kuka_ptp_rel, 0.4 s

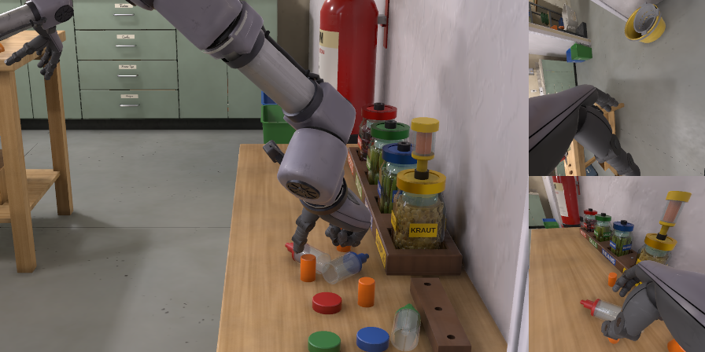R joints -39 66 82 144 -27 -55, 265 -525 53, 4 47 -88, 100 -9 0, 53, tips 15 13 124, 24 81 125, 5 81 125, -11 40 66, -27 38 60. L joints -16 15 124 -20 -101 -1, 274 436 180, -48 48 -73, -87 -29 39, 96, tips 15 12 123, 26 -105 124, 5 -106 125, -16 -106 122, -40 -102 103. Torso joints 738. Base. Camera -479 -1228 507, 63 70 -33, 74 -67 0

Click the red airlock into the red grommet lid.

R: PTP_REL {A1 4.80, A2 -7.42, A3 -1.51, A4 -13.14, A5 -1.55, A6 5.78}
R: GRIP(31.8)
R: SET_thumb({thumb_x 0.0, thumb_y 12.4, thumb_z 0.1})
R: SET_index({index_x -1.5, index_y -11.4, index_z 0.0})
R: SET_middle({middle_x 0.0, middle_y -11.5, middle_z 0.0})
L: PTP_REL {A1 0.06, A2 -0.21, A3 -0.05, A4 -0.15, A5 0.05, A6 -0.11}
